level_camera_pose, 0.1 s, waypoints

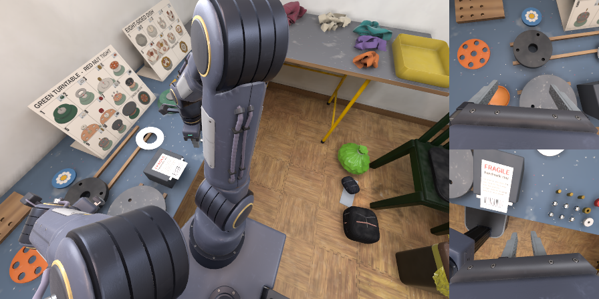R -100 568 408, 0 100 0, 7 0 100, 28. L -417 585 137, -37 89 26, 59 0 81, 110. Base. Head -66 57. Camera 730, 0 84 54, 100 0 0
R475642352500600500507500600028 L396646284463589526559500581110 B500500500 E500500

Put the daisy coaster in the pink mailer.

L396646285 B503481497 E503500
